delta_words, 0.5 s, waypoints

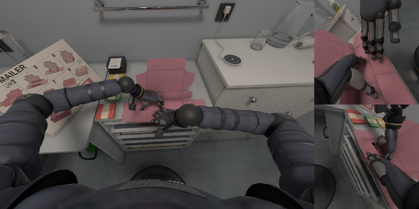R 49 525 223, 11 98 -16, -56 20 81, 30, tips 55 104 74, 27 144 97, 6 155 100, -20 149 90, -40 123 85. L -30 558 370, -1 100 5, -99 0 -15, 96, tips 16 12 123, 21 -104 125, 3 -109 125, -12 -107 121, -27 -101 104. Base. Camera 1355, 0 82 57, 100 0 0

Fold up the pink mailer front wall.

R left 6 down 12 away 15 tipnear 6 cw 3 tipright 4 close 1t501500500i500499500m497498502r503496508l500500499 L left 2 down 11 near 3 tipnear 1 tipleft 2t500500500i500498499m504505501r500500500l499497498 B500500500
